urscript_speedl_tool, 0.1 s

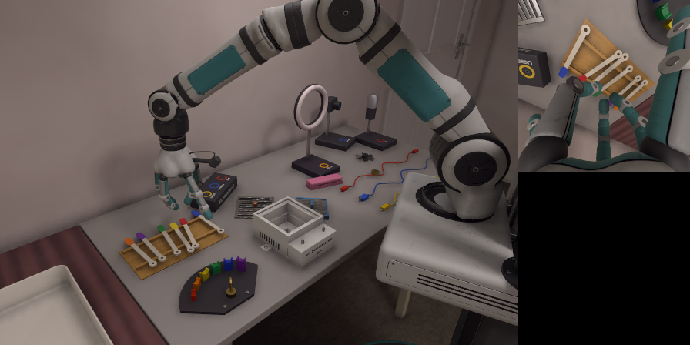R -196 488 785, 0 100 0, -90 0 -44, 19, tips 0 -18 146, 113 -36 129, 10 14 146, -10 14 146, -113 -36 129. Base. Camera 611, 0 46 89, 100 0 0

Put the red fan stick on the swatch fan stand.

speedl(in_tool([-0.020, -0.030, 0.157, 0.01, 0.00, 0.03]), a=5)
rq_move(224)
set_thumb([0.000, 0.000, 0.000])
set_index([0.000, 0.000, 0.000])
set_middle([0.000, 0.000, 0.000])
set_ring([0.000, 0.000, 0.000])
set_little([0.000, 0.000, 0.000])
set_base([0.000, 0.000, 0.00])
